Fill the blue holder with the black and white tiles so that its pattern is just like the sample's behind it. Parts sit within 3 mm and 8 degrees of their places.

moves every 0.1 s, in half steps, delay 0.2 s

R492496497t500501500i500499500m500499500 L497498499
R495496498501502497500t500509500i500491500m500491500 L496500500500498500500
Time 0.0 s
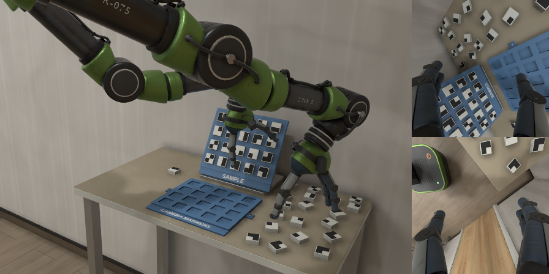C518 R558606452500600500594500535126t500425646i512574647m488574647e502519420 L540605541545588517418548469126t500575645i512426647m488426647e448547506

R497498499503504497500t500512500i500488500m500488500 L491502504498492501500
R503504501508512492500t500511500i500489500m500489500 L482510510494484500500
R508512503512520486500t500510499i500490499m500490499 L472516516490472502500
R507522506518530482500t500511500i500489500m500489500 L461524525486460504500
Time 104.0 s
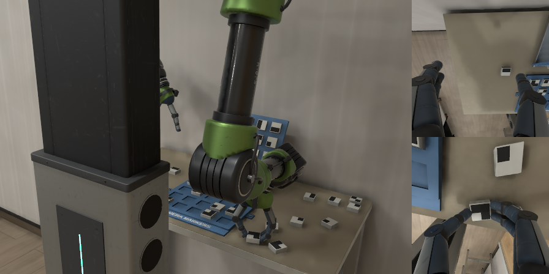C518 R538649496500600500598500478031t500476645i512525646m488525646e510572422 L464617640500600499577500437126t500575645i512426647m488426647e439551566

R467460535500512500500
R444474564500526500500
R426486587500536500500
R420498594501542502500
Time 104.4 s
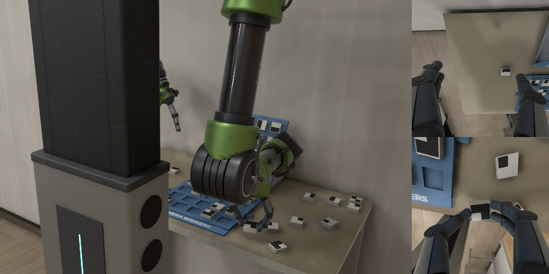C518 R535643500500600500596500474031t500476645i512525646m488525646e511572420 L464617640500600499577500437126t500575645i512426647m488426647e439551566

R423508586501542502500
R444514562503534501500
R464518539503522501500
R484514518
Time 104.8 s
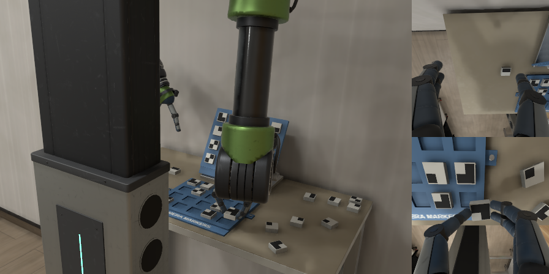C518 R522642515501600499588499452031t500476645i512525646m488525646e520573423 L464617640500600499577500437126t500575645i512426647m488426647e439551566

hold
hold
hold
R500510496503504501500
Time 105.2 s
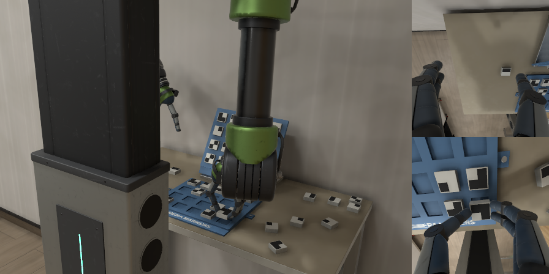C518 R519645519500600499584499447031t500476645i512525646m488525646e522574425 L464617640500600499577500437126t500575645i512426647m488426647e439551566

R500518496503508501500
R498524496
R499520498
R499516498
R501512497500500500500t500505499i500495499m500495499
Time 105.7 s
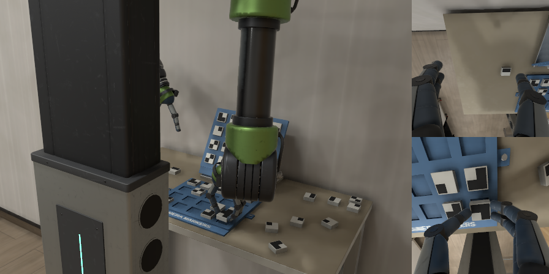C518 R519647518500600501583501444031t500476645i512525646m488525646e522574424 L464617640500600499577500437126t500575645i512426647m488426647e439551566

Rt500502500i500498500m500498500
Rt500499500i500501500m500501500
Rt500498500i500502500m500502500
Ri500503500
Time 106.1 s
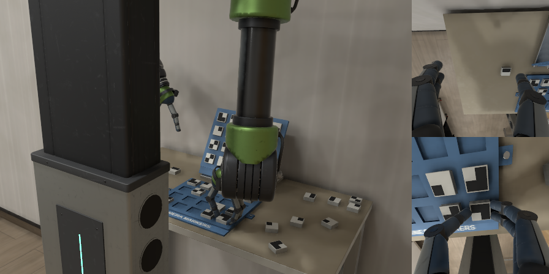C518 R519649519500600501583501444032t500475645i512525646m488525646e522574425 L464617640500600499577500437126t500575645i512426647m488426647e439551566

Ri500502500m500502500
hold
Ri500502500
Rm500502501
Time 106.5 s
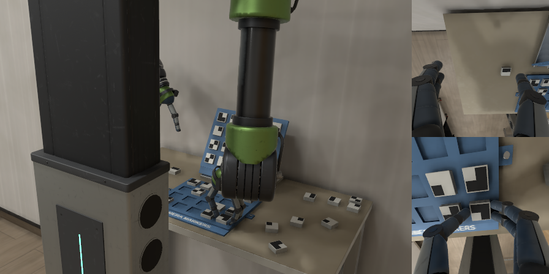C518 R519649519500600500583501444035t500474645i512526646m488526646e522574425 L464617640500600499577500437126t500575645i512426647m488426647e439551566

Ri500502501
hold
Rm500503501
hold
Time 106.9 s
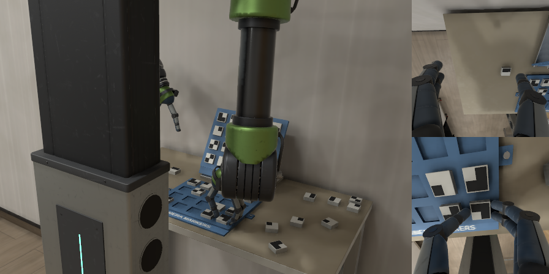C518 R519649519500600501583501444036t500474645i512527646m488527646e522574425 L464617640500600499577500437126t500575645i512426647m488426647e439551566

R501496497
R501488497
R501476497
R499460498t500498500m500499500
R511456495500496500500
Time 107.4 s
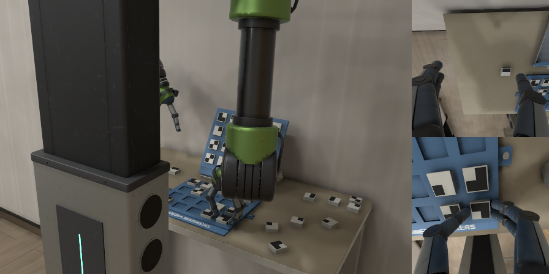C518 R519648519500600500583501444037t500474645i512528647m488529647e522574425 L464617640500600499577500437126t500575645i512426647m488426647e439551566

R529460492500488500500
R559474486500478500500t500497501i500502500m500501500
R588486483500468500500
R610494478500462500500t500498500
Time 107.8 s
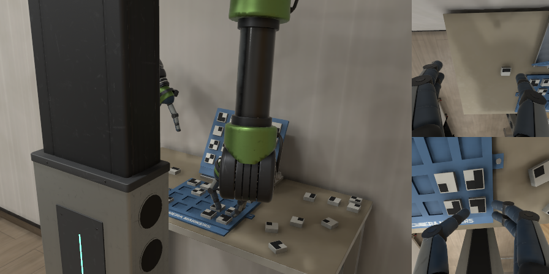C518 R521642518500600501585501447039t500472645i512528647m488528647e521573424 L464617640500600499577500437126t500575645i512426647m488426647e439551566

R622500475499456498500t500499500
R617506475499458498500
R605512476497462499500
R581516481497470499500
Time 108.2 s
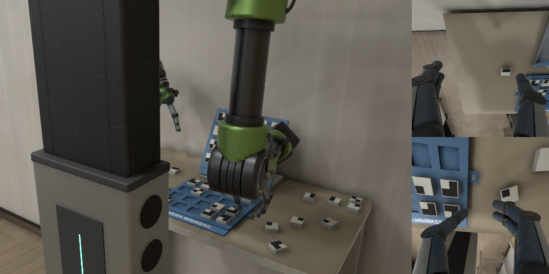C518 R539641515499600501594501467043t500470646i512530647m488529647e518574430 L464617640500600499577500437126t500575645i512426647m488426647e439551566

R554520489497480499500
R529518492
R511512495499496498500
hold
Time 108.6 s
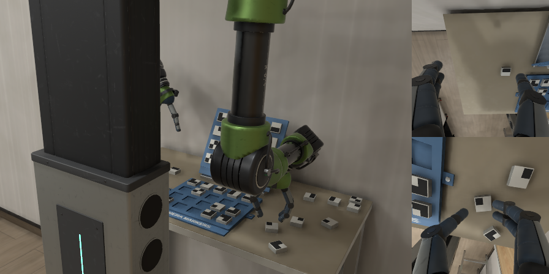C518 R552644512499600500598501482043t500469646i512530647m488529647e520576438 L464617640500600499577500437126t500575645i512426647m488426647e439551566

R501500497
hold
hold
R501514497
R501530497
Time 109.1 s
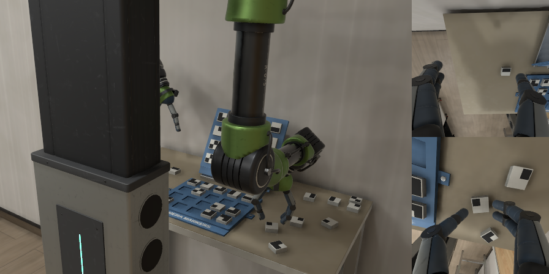C518 R553645512500600500599500483043t500469646i512530647m488529647e521576439 L464617640500600499577500437126t500575645i512426647m488426647e439551566

R501538497
R499534498
R499522498
hold
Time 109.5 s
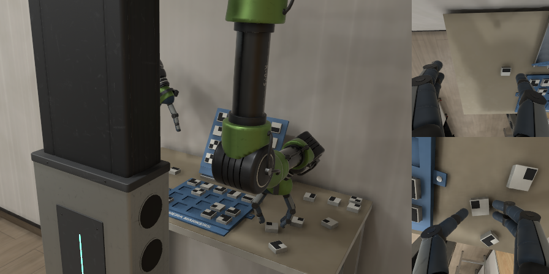C518 R553649512500600500599500483043t500469646i512530647m488529647e521576440 L464617640500600499577500437126t500575645i512426647m488426647e439551566

hold
Rt500505500i500495500m500495500
hold
Rt500505500i500495500m500495500
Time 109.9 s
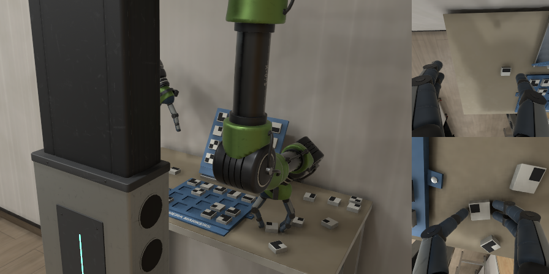C518 R553651512500600500599500483043t500469646i512530647m488529647e522576440 L464617640500600499577500437126t500575645i512426647m488426647e439551566

Rt500505500i500495500m500494500
Rt500501500i500494500m500499500
Rt500503499i500498499m500498499
Rt500506498i500497499m500496499
Rt500510497i500495498m500493498
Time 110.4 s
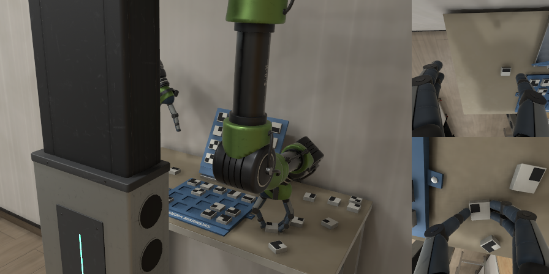C518 R553651512500600500599500483033t500474646i512525647m488524647e522576440 L464617640500600499577500437126t500575645i512426647m488426647e439551566

R499498498i500493498
R499486498m500492498
R499472498
R491454504
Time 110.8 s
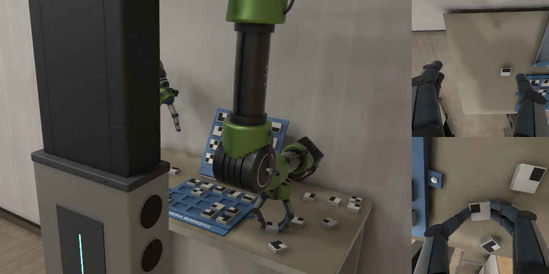C518 R553651512500600500599500483032t500475645i512524647m488524647e522576440 L464617640500600499577500437126t500575645i512426647m488426647e439551566

R477446512i500493498
R448450532500504500500
R419462551500506500500
R394478568500510500500
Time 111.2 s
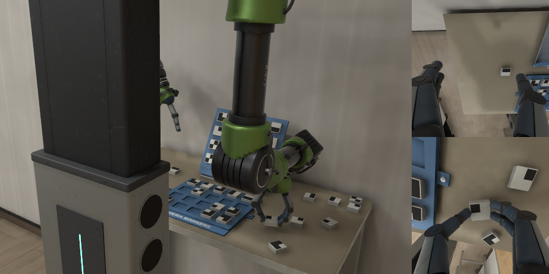C518 R552645513500600500599500483031t500475645i512524647m488524647e521576439 L464617640500600499577500437126t500575645i512426647m488426647e439551566

R382490575501512502500
R376498577501518502500
R376500577501520502500
R376500577501524502500
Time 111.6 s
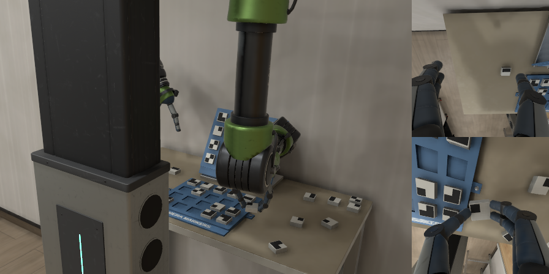C518 R537641523501600499598499479031t500475645i512524647m488524647e523576439 L464617640500600499577500437126t500575645i512426647m488426647e439551566

R376498577503526501500
R376500577503530503500
R378502577503532503500
R390508569503530503500
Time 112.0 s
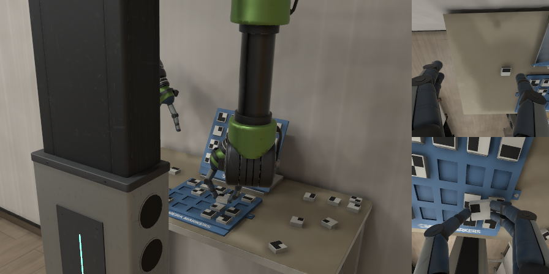C518 R516641536501600499594499466031t500475645i512524647m488524647e525576445 L464617640500600499577500437126t500575645i512426647m488426647e439551566

R409514557503526501500
R438520539503520501500
R464522522
R484516509501506502500
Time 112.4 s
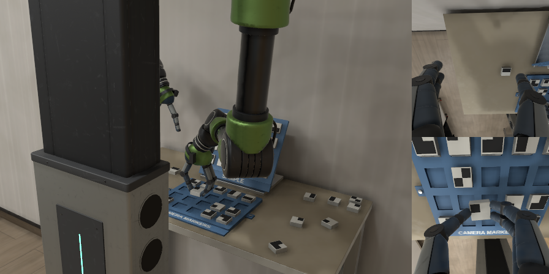C518 R497642548501600500587499451031t500475645i512524647m488524647e524575455 L464617640500600499577500437126t500575645i512426647m488426647e439551566

hold
hold
hold
R500506500
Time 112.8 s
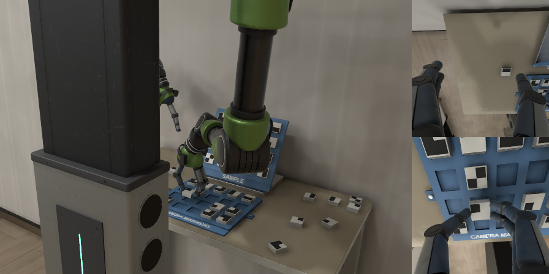C518 R492645551500600500584500446031t500475645i512524647m488524647e522575458 L464617640500600499577500437126t500575645i512426647m488426647e439552566

R497514499503502501500
R497520499
R499520498
R501516497
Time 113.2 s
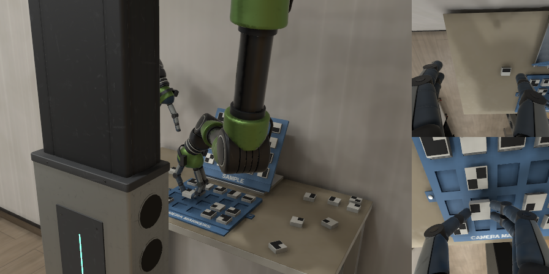C518 R492646552500600500584500446031t500475645i512524647m488524647e522575458 L464617640500600499577500437126t500575645i512426647m488426647e439551566

R501512497t500506498i500495498m500494498
R501506497t500502500i500498500m500498500
Rt500499500i500501500m500501500
Rt500497500i500502500m500502500
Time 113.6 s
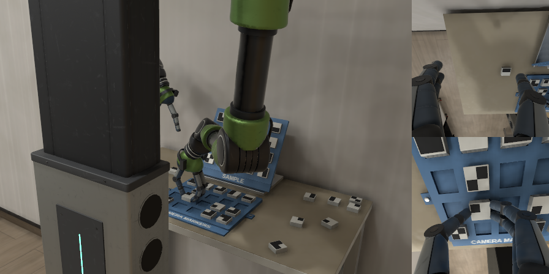C518 R492649552499600501584501445031t500476645i512524647m488524647e522575458 L464617640500600499577500437126t500575645i512426647m488426647e439551566

Rt500497500i500503500m500503500
hold
hold
Rm500502500
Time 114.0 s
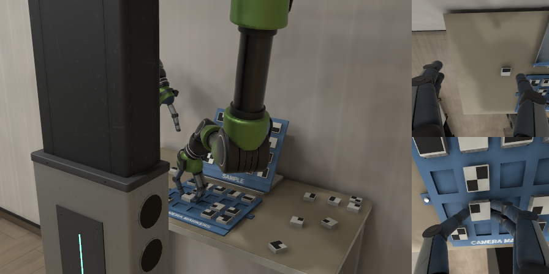C518 R492649552499600501584501445036t500473645i512526646m488526646e522575459 L464617640500600499577500437126t500575645i512426647m488426647e439551566

Ri500502500m500503500
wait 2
Ri500502501m500502501
hold
Ri500502501
hold
Ri500502500
R501500497500500500500
hold
Ri500502500m500502501
hold
Ri500501500
Rt500504500i500496500m500496500
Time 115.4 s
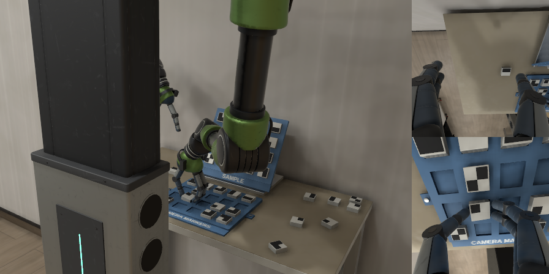C518 R492649552500600500584500445039t500472645i512529647m488528647e522575459 L464617640500600499577500437126t500575645i512426647m488426647e439551566

Ri500490500m500495500
R500500500500500500500t500505500i500495500m500494500
Rt500499500i500499500m500494500
Rt500503499i500498499m500498499
R499500498t500506498i500495498m500496498
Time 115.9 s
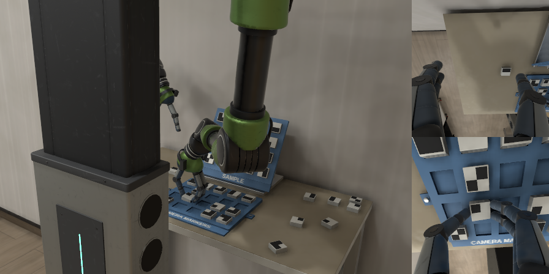C518 R492649552500600500584500445033t500475646i512525647m488525647e522575459 L464617640500600499577500437126t500575645i512426647m488426647e439551566

Rt500510497i500493498m500494498
R503498497500498500500
R506498493500496500500
Rt500508498
Rt500506499i500495499m500495499
